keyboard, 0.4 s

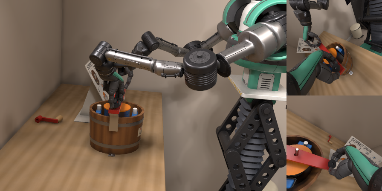R -56 431 1547, 0 100 0, -96 0 27, 27, tips 16 26 124, 24 68 125, 6 68 125, -10 42 56, -22 41 51. L -67 433 1302, 0 100 0, -33 0 -94, 27, tips 15 -26 124, 25 -68 126, 7 -69 125, -10 -43 56, -22 -42 51. Base. Camera 645, 2 29 96, 100 -8 0

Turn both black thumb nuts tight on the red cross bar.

R> f1 q47 z8 thumb -1 -5 0 index 1 4 0 middle 0 4 0 L> d1 q46 z6 thumb 0 4 0 index -1 -5 0 middle 0 -3 0
